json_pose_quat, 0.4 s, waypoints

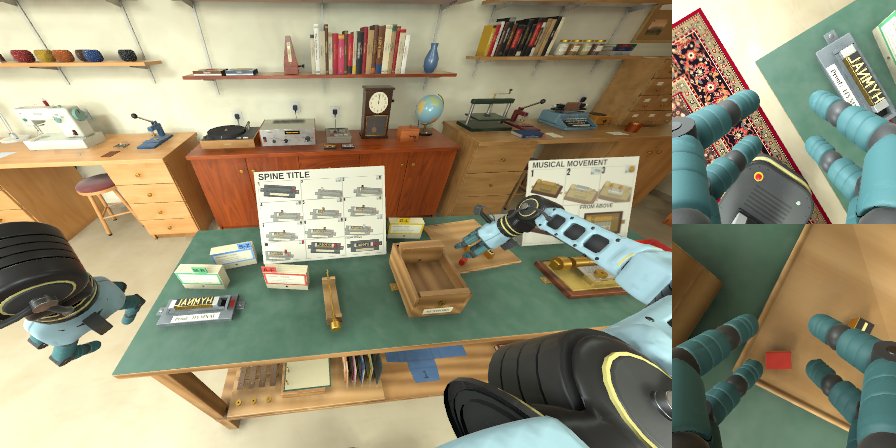R 360 -664 71, 46 8 -88, 16 -99 0, 32, tips 19 -24 131, 19 24 131, -19 24 131, -19 -24 131. L 476 195 221, 39 26 -88, 55 -84 0, 32, tips 19 24 131, 19 -24 131, -19 -24 131, -19 24 131. Base. Head -30 39. Camera 127 -45 579, 67 -39 -63, -50 -86 0
{"right": {"position": [0.360, -0.664, 0.071], "rotation": [0.020, -0.967, -0.078, -0.241], "gripper": 0.032, "thumb": [0.019, -0.024, 0.131], "index": [0.019, 0.024, 0.131], "middle": [-0.019, 0.024, 0.131], "ring": [-0.019, -0.024, 0.131]}, "left": {"position": [0.476, 0.195, 0.221], "rotation": [0.071, -0.929, -0.278, -0.232], "gripper": 0.032, "thumb": [0.019, 0.024, 0.131], "index": [0.019, -0.024, 0.131], "middle": [-0.019, -0.024, 0.131], "ring": [-0.019, 0.024, 0.131]}, "base": [0.000, 0.000, 0.000], "head": [-0.527, 0.676]}

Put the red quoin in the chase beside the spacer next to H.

{"right": {"position": [0.361, -0.661, 0.059], "thumb": [0.019, -0.025, 0.131], "index": [0.019, 0.024, 0.130], "middle": [-0.019, 0.023, 0.131], "ring": [-0.019, -0.023, 0.131]}, "left": {"rotation": [0.070, -0.930, -0.278, -0.232]}}
